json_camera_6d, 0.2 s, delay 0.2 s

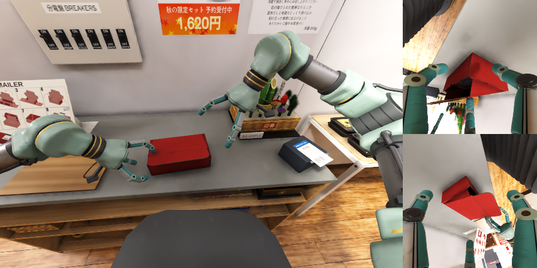R 69 -28 465, -45 69 57, -71 11 -69, 142, tips 0 -82 146, 71 41 146, -71 41 146. L -205 102 497, 48 42 78, -87 6 50, 92, tips 0 55 147, 47 -27 147, -46 -26 147. Base. Head 0 42. Camera 498, 0 -74 -67
{"right": {"position": [0.069, -0.028, 0.465], "rotation": [0.542, 0.715, -0.441, -0.712, 0.111, -0.694], "gripper": 0.142, "thumb": [0.000, -0.082, 0.146], "index": [0.071, 0.041, 0.146], "middle": [-0.071, 0.041, 0.146]}, "left": {"position": [-0.205, 0.102, 0.497], "rotation": [-0.157, 0.907, -0.390, -0.866, 0.064, 0.496], "gripper": 0.092, "thumb": [0.000, 0.055, 0.147], "index": [0.047, -0.027, 0.147], "middle": [-0.046, -0.026, 0.147]}, "base": [0.000, 0.000, 0.000], "head": [-0.002, 0.731]}

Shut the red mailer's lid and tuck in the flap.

{"right": {"position": [0.000, -0.025, 0.478], "rotation": [0.643, 0.383, -0.663, -0.764, 0.259, -0.592], "gripper": 0.142, "thumb": [0.000, -0.082, 0.146], "index": [0.071, 0.041, 0.146], "middle": [-0.071, 0.041, 0.146]}, "left": {"position": [-0.206, 0.103, 0.497], "rotation": [-0.157, 0.907, -0.392, -0.866, 0.064, 0.496], "gripper": 0.089, "thumb": [0.000, 0.055, 0.147], "index": [0.047, -0.027, 0.147], "middle": [-0.042, -0.024, 0.146]}, "base": [0.000, 0.000, 0.000], "head": [-0.001, 0.732]}
